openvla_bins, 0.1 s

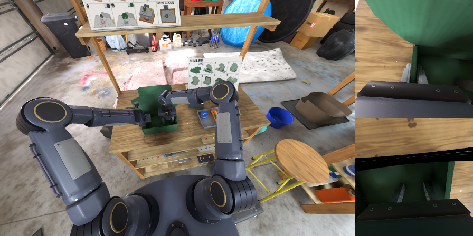R -65 24 831, 0 61 79, 98 -14 11, 50. L -229 19 818, -10 11 99, 98 -15 11, 15. Base. Head -12 52. Camera 1561, 0 -62 -78

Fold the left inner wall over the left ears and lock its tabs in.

128 128 128 128 128 128 116 128 129 130 129 129 128 34 128 128 128 128 128
